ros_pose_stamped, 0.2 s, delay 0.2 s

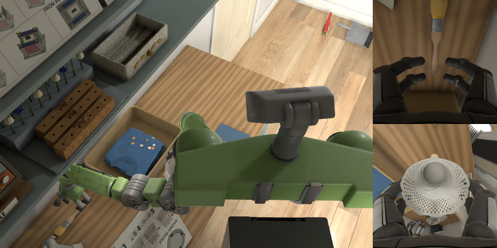R 361 239 180, -20 14 -97, -84 -53 9, 112, tips 18 -64 147, 18 64 147, -18 64 147, -18 -62 147. L 267 659 72, 0 0 -100, 51 86 0, 36, tips 18 26 131, 18 -26 131, -18 -26 131, -18 25 130. Base. Camera -527 263 1606, 62 -3 -78, 0 -100 3
right_pose: {position: {x: 0.3609, y: 0.2390, z: 0.1800}, orientation: {x: -0.866, y: 0.486, z: 0.121, w: 0.015}}
right_gripper: {position: 0.1120}
right_thumb: {thumb_x: 0.0184, thumb_y: -0.0645, thumb_z: 0.1470}
right_index: {index_x: 0.0184, index_y: 0.0636, index_z: 0.1470}
right_middle: {middle_x: -0.0184, middle_y: 0.0636, middle_z: 0.1470}
right_ring: {ring_x: -0.0184, ring_y: -0.0623, ring_z: 0.1470}
left_pose: {position: {x: 0.2670, y: 0.6590, z: 0.0721}, orientation: {x: -0.262, y: -0.965, z: -0.001, w: 0.001}}
left_gripper: {position: 0.0357}
left_thumb: {thumb_x: 0.0180, thumb_y: 0.0260, thumb_z: 0.1308}
left_index: {index_x: 0.0184, index_y: -0.0257, index_z: 0.1307}
left_middle: {middle_x: -0.0184, middle_y: -0.0256, middle_z: 0.1305}
left_ring: {ring_x: -0.0184, ring_y: 0.0251, ring_z: 0.1303}
base: {forward: 0.0000, left: 0.0000, turn_left: 0.000}

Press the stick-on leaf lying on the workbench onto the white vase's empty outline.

right_pose: {position: {x: 0.3449, y: 0.2531, z: 0.1384}, orientation: {x: -0.909, y: 0.418, z: 0.004, w: 0.004}}
right_gripper: {position: 0.0970}
right_thumb: {thumb_x: 0.0175, thumb_y: -0.0375, thumb_z: 0.1499}
right_index: {index_x: 0.0204, index_y: 0.0216, index_z: 0.1480}
right_middle: {middle_x: -0.0164, middle_y: 0.0216, middle_z: 0.1480}
right_ring: {ring_x: -0.0169, ring_y: -0.0262, ring_z: 0.1480}
left_pose: {position: {x: 0.2669, y: 0.6594, z: 0.0727}, orientation: {x: -0.262, y: -0.965, z: -0.001, w: 0.001}}
left_gripper: {position: 0.0359}
left_thumb: {thumb_x: 0.0180, thumb_y: 0.0259, thumb_z: 0.1309}
left_index: {index_x: 0.0184, index_y: -0.0260, index_z: 0.1306}
left_middle: {middle_x: -0.0184, middle_y: -0.0257, middle_z: 0.1304}
left_ring: {ring_x: -0.0184, ring_y: 0.0256, ring_z: 0.1302}
